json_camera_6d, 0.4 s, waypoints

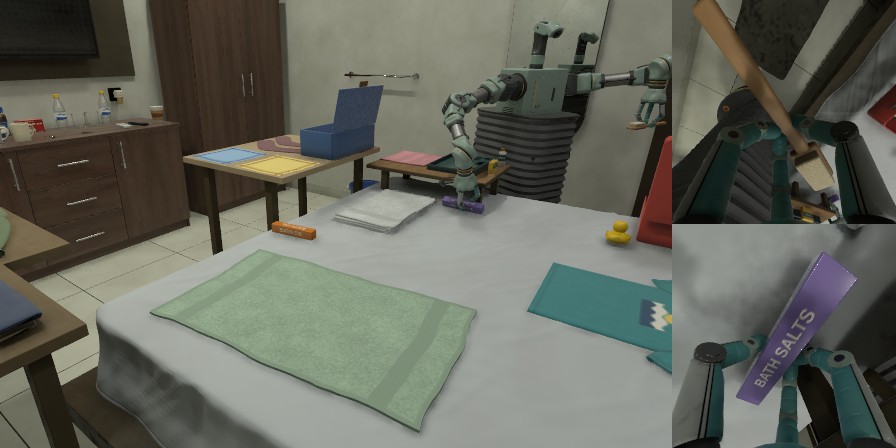R 536 -82 1748, 21 78 59, 59 -58 56, 21, tips 0 -30 146, 5 12 140, -5 12 139. L 1361 -438 1854, 0 93 37, 43 33 -84, 11, tips 0 18 146, 5 -10 142, -6 -10 142. Base. Camera 597, 0 -93 -37
{"right": {"position": [0.536, -0.082, 1.748], "rotation": [-0.777, -0.231, 0.585, 0.594, -0.576, 0.561], "gripper": 0.021, "thumb": [0.000, -0.030, 0.146], "index": [0.005, 0.012, 0.140], "middle": [-0.005, 0.012, 0.139]}, "left": {"position": [1.361, -0.438, 1.854], "rotation": [0.903, -0.161, 0.398, 0.429, 0.334, -0.839], "gripper": 0.011, "thumb": [0.000, 0.018, 0.146], "index": [0.005, -0.010, 0.142], "middle": [-0.006, -0.010, 0.142]}, "base": [0.000, 0.000, 0.000]}

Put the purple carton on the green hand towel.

{"right": {"position": [0.520, -0.132, 1.699], "rotation": [-0.783, -0.230, 0.578, 0.590, -0.570, 0.572], "gripper": 0.007, "thumb": [0.000, 0.006, 0.127], "index": [-0.014, -0.008, 0.122], "middle": [0.014, -0.008, 0.121]}, "left": {"position": [1.361, -0.438, 1.854], "rotation": [0.903, -0.160, 0.398, 0.429, 0.334, -0.839], "gripper": 0.016, "thumb": [0.000, -0.011, 0.129], "index": [-0.017, 0.009, 0.121], "middle": [0.016, 0.009, 0.122]}, "base": [0.000, 0.000, 0.001]}
